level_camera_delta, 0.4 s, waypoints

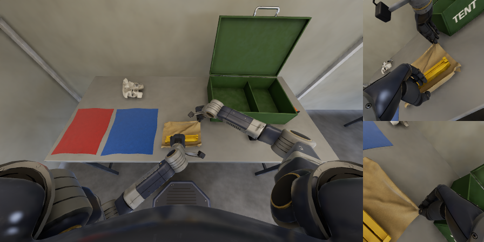R 111 650 431, 3 100 -9, -25 10 96, 0, tips 12 39 125, 18 50 125, 3 48 126, -12 47 122, -28 49 109. L -3 655 259, 0 99 11, -1 11 -99, 23, tips 15 -28 124, 21 -66 125, 4 -66 125, -12 -67 121, -28 -69 109. Base. Head 0 57. Camera 704, 0 84 54, 100 0 0

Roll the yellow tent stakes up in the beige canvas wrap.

R500500500t506530487i501484493m502492496r500501500l500500500 L500515502496498500498t500497499i500501500m500501500r500499500l500499500 B500500500 E501500
